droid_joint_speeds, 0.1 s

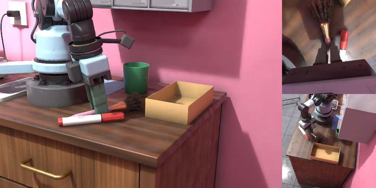R joints -10 -4 158 12 92 89, 157 74 799, -7 20 -98, 98 20 -3, 13. Camera 854 -50 1042, -91 29 -29, 29 96 2

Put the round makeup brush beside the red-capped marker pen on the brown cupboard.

[0.00, 0.00, 0.00, 0.00, 0.00, 0.00, 0.74]
